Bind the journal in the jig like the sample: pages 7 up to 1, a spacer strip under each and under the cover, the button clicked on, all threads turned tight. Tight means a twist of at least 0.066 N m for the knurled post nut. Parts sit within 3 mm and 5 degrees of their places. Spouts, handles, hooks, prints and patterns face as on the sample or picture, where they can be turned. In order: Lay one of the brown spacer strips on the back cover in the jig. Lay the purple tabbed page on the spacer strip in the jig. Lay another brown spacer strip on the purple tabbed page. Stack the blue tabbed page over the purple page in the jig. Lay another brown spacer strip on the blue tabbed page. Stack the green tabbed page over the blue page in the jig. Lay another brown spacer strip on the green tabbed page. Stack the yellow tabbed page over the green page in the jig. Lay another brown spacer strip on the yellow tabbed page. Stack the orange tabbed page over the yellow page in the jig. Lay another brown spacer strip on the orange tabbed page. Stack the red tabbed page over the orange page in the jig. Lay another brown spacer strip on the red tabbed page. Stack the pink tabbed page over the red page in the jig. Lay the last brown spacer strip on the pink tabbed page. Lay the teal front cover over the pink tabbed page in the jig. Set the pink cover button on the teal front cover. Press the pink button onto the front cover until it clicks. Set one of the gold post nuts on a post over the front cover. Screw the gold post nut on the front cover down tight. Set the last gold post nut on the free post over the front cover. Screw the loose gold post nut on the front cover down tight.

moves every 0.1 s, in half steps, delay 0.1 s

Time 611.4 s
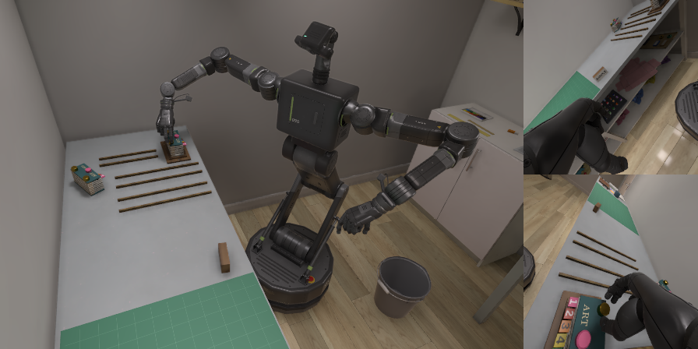C536 R403709607500600500500500400033t515523624i524571625m507571626r490540566l479539560e461635668 L591704458500600500600500505052t515499624i515407625m506456574r491460566l479461560e675632498

R498416508500516500500t500486500i500513500m500513500
R498424519500530500500i500511500
R496440527500544500500
R494464537500556500500
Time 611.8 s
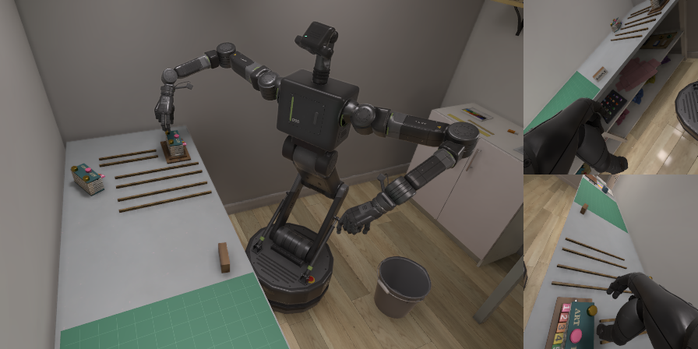C536 R402694611500600500481500402058t515510624i524584625m507583626r490540566l479539560e468629674 L591704458500600500600500505052t515499624i515407625m506456574r491460566l479461560e675632498

R494484541501564498500
R493496543501568498500
R493498543500568500500
R493498543500568500500
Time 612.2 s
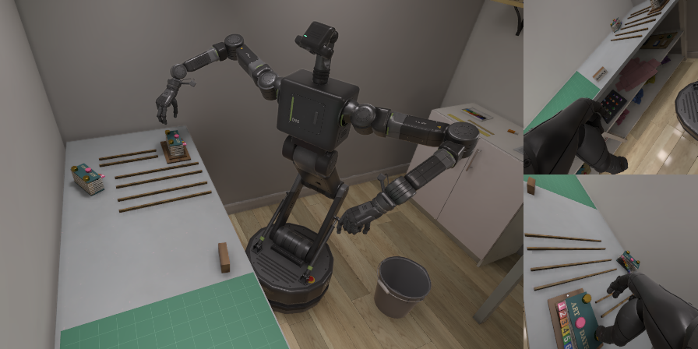C536 R401692620500600500439500421060t515509624i524584625m507584626r490540566l479539560e477619677 L591704458500600500600500505052t515499624i515407625m506456574r491460566l479461560e675632498

R494500541500568500500
R495500538502560501500
R497498530500550500500
R497498521500536500500
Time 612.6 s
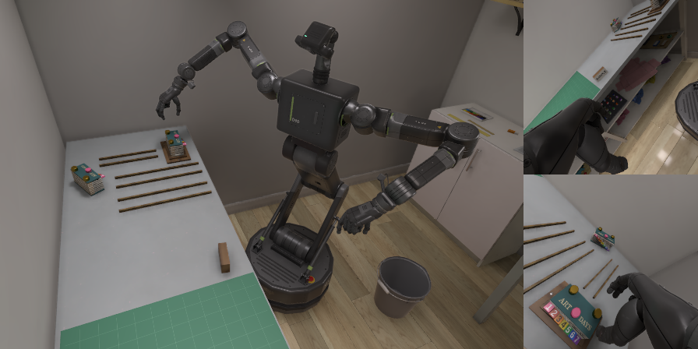C536 R400692628500600500412500453060t515509624i524584625m507584626r490540566l479539560e479603671 L591704458500600500600500505052t515499624i515407625m506456574r491460566l479461560e675632498

R497500512500522500500
R498500504500510500500
hold
hold
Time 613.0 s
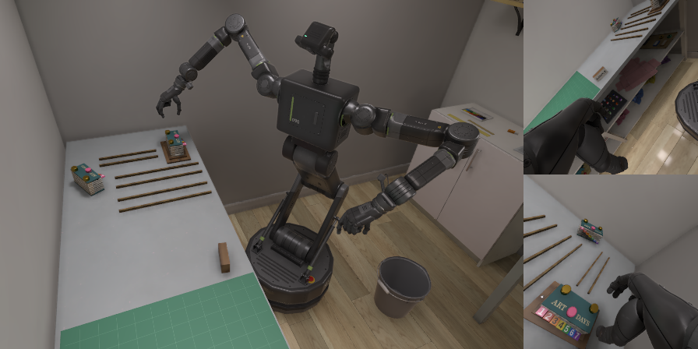C536 R400692630500600500408500462060t515509624i524584625m507584626r490540566l479539560e478597666 L591704457500600500600500505052t515499624i515407625m506456574r491460566l479461560e675632498

hold
hold
hold
hold
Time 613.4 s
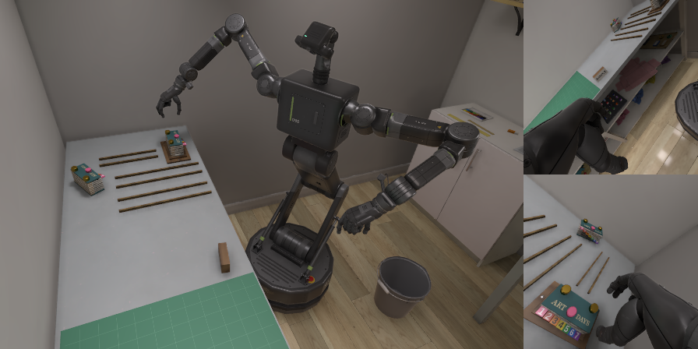C536 R400692630500600500408500462060t515509624i524584625m507584626r490540566l479539560e478597666 L591704458500600500600500505052t515499624i515407625m506456574r491460566l479461560e675632498

hold
R499500497
hold
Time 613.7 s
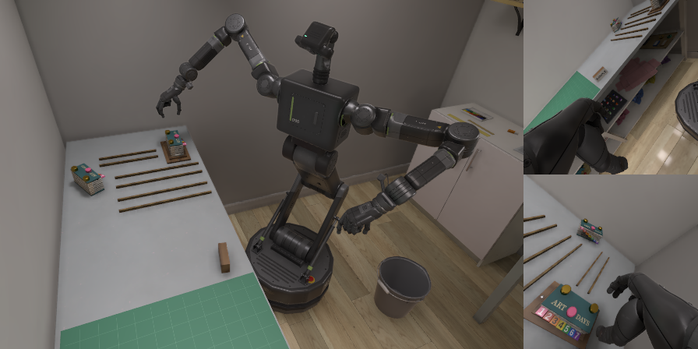C536 R400692630500600500408500462060t515509624i524584625m507584626r490540566l479539560e478597666 L591704458500600500600500505052t515499624i515407625m506456574r491460566l479461560e675632498

hold
hold
hold
hold
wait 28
done
